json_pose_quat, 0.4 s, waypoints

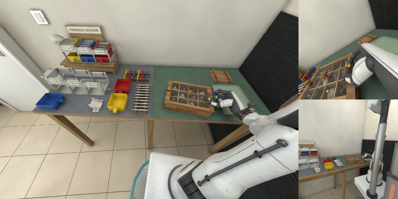R 538 -138 75, 39 82 -41, 91 -41 4, 2, tips 26 50 154, 25 85 156, 9 62 91, -14 59 82, -31 59 74. Base. Camera 16 167 614, 63 10 -77, 16 -99 0
{"arm": {"position": [0.538, -0.138, 0.075], "rotation": [0.280, -0.701, -0.464, -0.464], "gripper": 0.002, "thumb": [0.026, 0.050, 0.154], "index": [0.025, 0.085, 0.156], "middle": [0.009, 0.062, 0.091], "ring": [-0.014, 0.059, 0.082], "little": [-0.031, 0.059, 0.074]}, "base": [0.000, 0.000, 0.000]}

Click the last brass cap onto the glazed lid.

{"arm": {"position": [0.540, -0.139, 0.080], "rotation": [0.228, -0.675, -0.495, -0.496], "gripper": 0.000, "thumb": [0.027, 0.065, 0.147], "index": [0.028, 0.071, 0.148], "middle": [0.009, 0.064, 0.089], "ring": [-0.015, 0.061, 0.079], "little": [-0.031, 0.060, 0.072]}}
